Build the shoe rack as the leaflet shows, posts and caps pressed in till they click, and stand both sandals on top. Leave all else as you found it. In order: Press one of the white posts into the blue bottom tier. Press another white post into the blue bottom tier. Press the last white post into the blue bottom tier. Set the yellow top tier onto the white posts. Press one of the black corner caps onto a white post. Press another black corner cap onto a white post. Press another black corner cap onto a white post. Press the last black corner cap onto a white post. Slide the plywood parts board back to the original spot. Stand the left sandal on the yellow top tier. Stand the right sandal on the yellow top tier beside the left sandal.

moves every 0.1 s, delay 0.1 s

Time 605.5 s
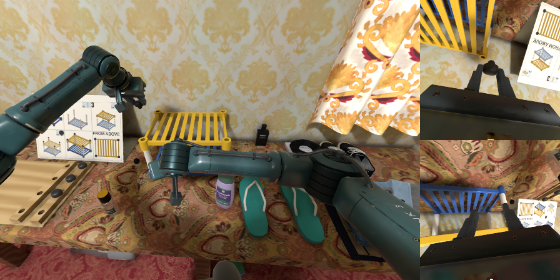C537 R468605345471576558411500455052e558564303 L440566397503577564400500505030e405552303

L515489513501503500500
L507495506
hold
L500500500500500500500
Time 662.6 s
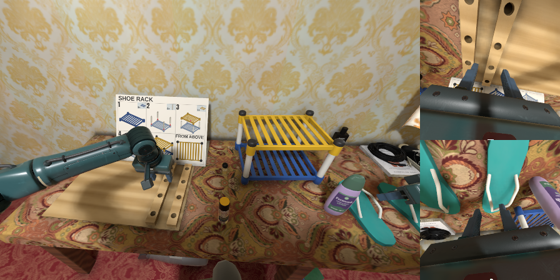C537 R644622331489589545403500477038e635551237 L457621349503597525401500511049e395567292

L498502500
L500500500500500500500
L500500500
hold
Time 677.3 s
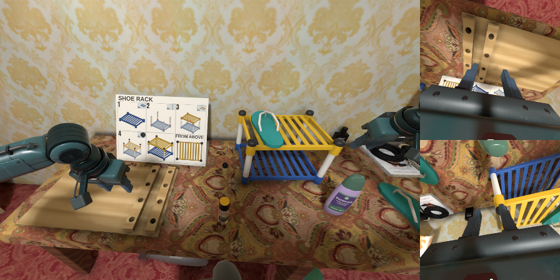C537 R622588349502588547400500504038e633546250 L436604325502597526400500508050e374553268

R544530481500506500500
R544530481500507500500
R544530481500507500500
R543529482500506500500
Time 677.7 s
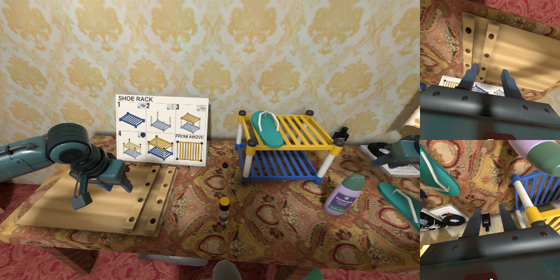C537 R641601341506588546401500513038e635547241 L436604325502597526400500508050e374553268

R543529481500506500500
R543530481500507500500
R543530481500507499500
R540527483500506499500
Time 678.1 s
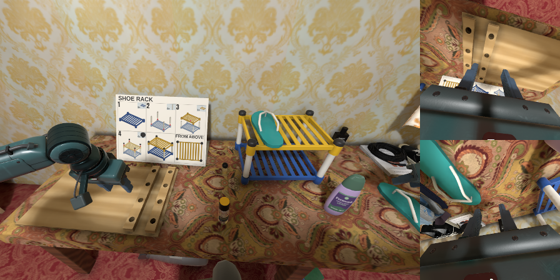C537 R659613333511588546403500522038e636549237 L436604325502597526400500508050e374553268

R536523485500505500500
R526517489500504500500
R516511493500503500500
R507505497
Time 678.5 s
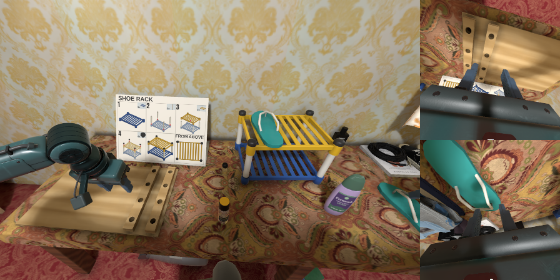C537 R670621328514588545404500528038e635550237 L436604325502597526400500508050e374553268

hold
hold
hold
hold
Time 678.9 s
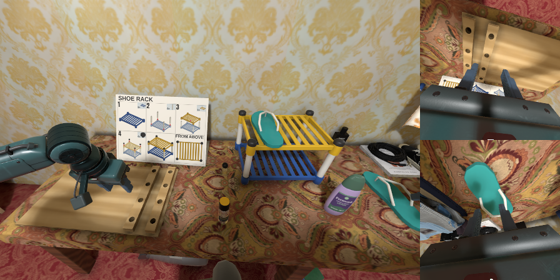C537 R671621328514588545404500529038e635550237 L436604325502597526400500508050e374553268

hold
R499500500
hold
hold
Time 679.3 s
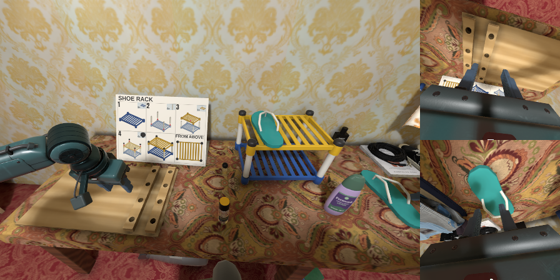C537 R670621328514588545404500529038e635550237 L436604325502597526400500508050e374553268

hold
R498497504
R496493509
R493489518500501500500
R490488525500502500500e497500519
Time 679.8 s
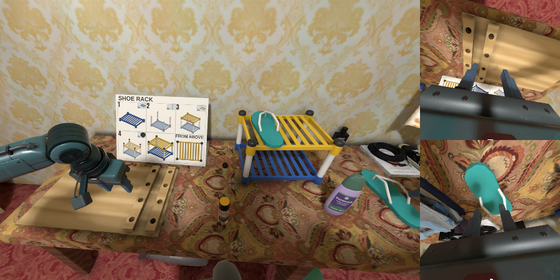C537 R669619332514588545404500529038e635551240 L436604325502597526400500508050e374553268

R488497529500502500500
R488507528500502500500
R491512520
R495508513
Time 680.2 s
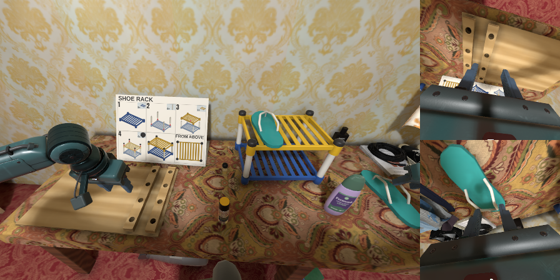C537 R664620342515589544405500531038e633553250 L436604325502597526400500508050e374553268

R498504506
hold
hold
hold
R501505501
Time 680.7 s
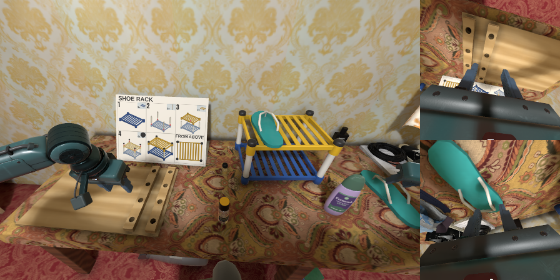C537 R664621344515588544405500532038e632554251 L436604325502597526400500508050e374553268

R502511504501501500500
R503518507
R503522509
R503523509
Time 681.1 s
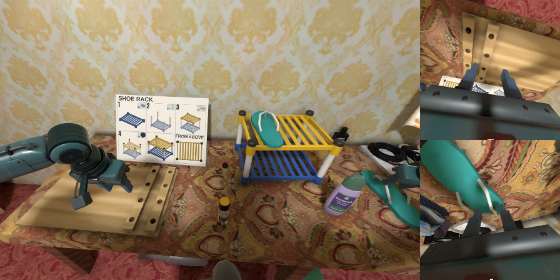C537 R665628346515588545405500532038e630557255 L436604325502597526400500508050e374553268

R503522508
R503518506
R502513505
R501507503
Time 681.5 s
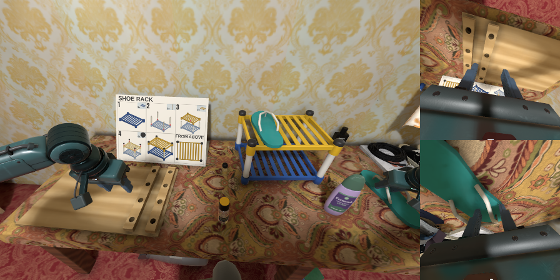C537 R666635349515588545405500532038e626562261 L436604325502597526400500508050e374553268

hold
hold
R500499500500500500462
hold
hold
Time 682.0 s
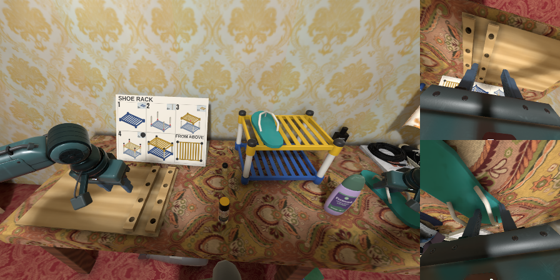C537 R666636350515588545405500532032e626562262 L436604325502597526400500508050e374553268

hold
hold
hold
hold
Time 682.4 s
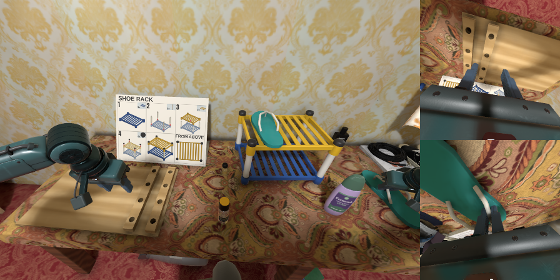C537 R666636350515588545405500532007e626562262 L436604325502597526400500508050e374553268

hold
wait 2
R500495500
R500487500
R500473501
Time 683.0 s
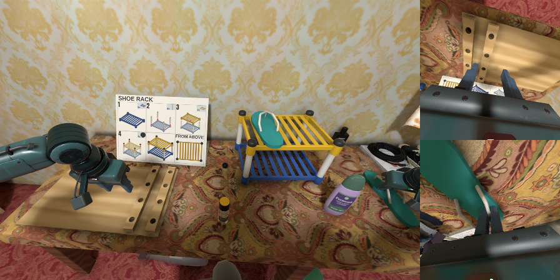C537 R666634350515588545405500532005e626561261 L436604325502597526400500508050e374553268

R498461501
R489454506e508478491
R481454511e505480495
R474456515500499500500e502484500
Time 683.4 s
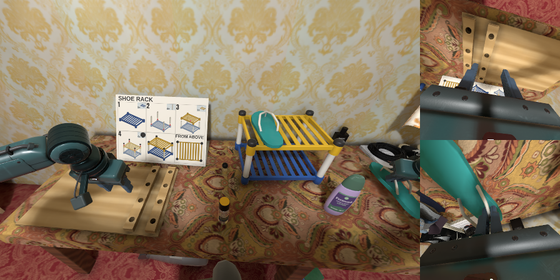C537 R663619351515588545405500532005e629554258 L436604325502597526400500508050e374553268

R470458516e500487503
R468458517500499500500e498487507
R468459517e497486511
R469459517500499500500
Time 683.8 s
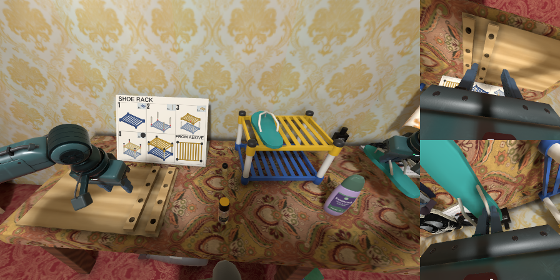C537 R651602358515588545405500532005e629548260 L436605325502597526400500508050e374554268

R469459517
R468459518500499500500
R467461518
R464464519500499500500
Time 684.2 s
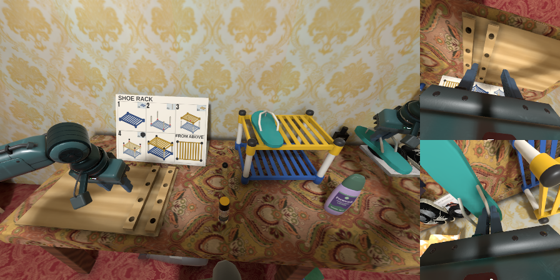C537 R637584365515588545405500531005e626542267 L436603325502597526400500508050e374553268

R461469521500499500500
R458477524
R455484525500499500500
R454493525500499500500e476493527
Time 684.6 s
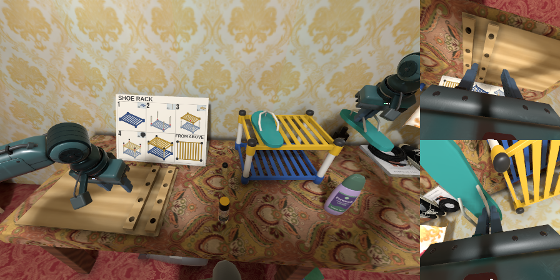C537 R621572375514588545405500530005e618538278 L436604325502597526400500508050e374553268

R453500525500499500500e474494527
R453505526e471497527
R453506526500499500500e468499526
R456506523e468501524
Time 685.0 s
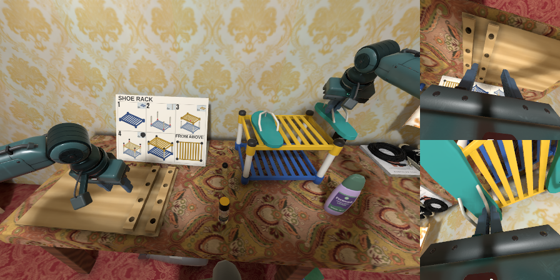C537 R601572385513588545404500529005e605537290 L436604325502597526400500508050e374553268

R462505520e470499520
R472504515
R483503509
R493502504
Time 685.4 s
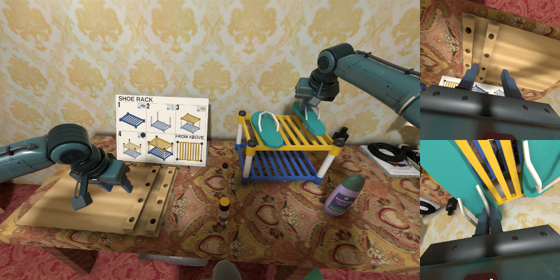C537 R587575393513588545404500528005e595537296 L436604325502597526400500508050e374553268

R498500501
hold
hold
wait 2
R500504500
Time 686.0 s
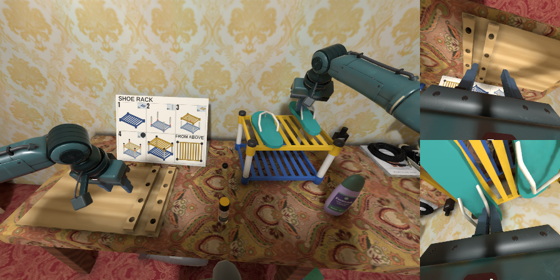C537 R586575394513588545404500528005e595537297 L436604325502597526400500508050e374553268

R500510500
R500519500
R501523500500499500500
R501521500
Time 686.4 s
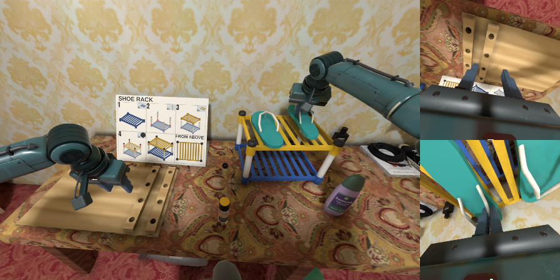C537 R586582394513588545404500528005e595541296 L436604325502597526400500508050e374553268

R500516500
R500511500
R500509500
hold
